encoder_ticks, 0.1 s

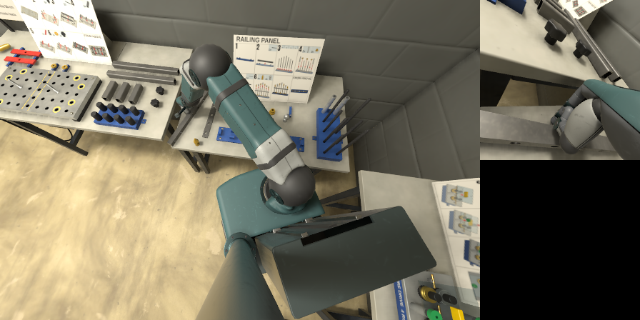R joints -24 60 89 -6 2, 639 272 17, -1 2 -100, 93 38 0, 0, tips 21 44 80, 18 47 124, 6 44 75. Torso joints 648. Base. Camera -6 157 814, 35 -10 -93, -28 -96 0
1778,2727,3066,1980,2068,0,21,44,80,18,47,124,6,44,75,648,0,0,2048

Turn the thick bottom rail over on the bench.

1778,2729,3065,1977,2067,0,21,45,80,18,48,125,6,43,75,648,0,0,2048
